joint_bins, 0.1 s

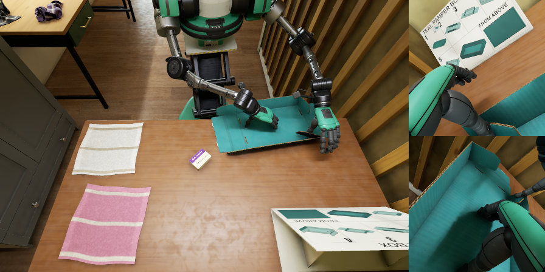R joints 63 -2 -50 59 66 -71 -46, 542 132 14, 2 4 -100, 5 100 4, 96, tips 15 -14 122, 21 106 124, 4 106 125, -13 107 122, -28 104 102. L joints 51 45 -38 81 39 -43 22, 696 305 67, 34 -4 -94, -94 6 -34, 96, tips 14 17 120, 21 -106 124, 4 -106 125, -12 -107 122, -28 -104 102. Torso joints 229. Base. Camera 1051 -212 774, -54 9 -84, 17 99 0

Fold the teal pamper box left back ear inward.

128 128 128 128 128 128 128 239 128 128 128 128 128 128 128 128 128 128 128 128 128 128 128 128 128 128 128 128 128 128 255 128 128 128 128 128 128 128 128 128 128 128 128 128 128 128 128 128 128 128
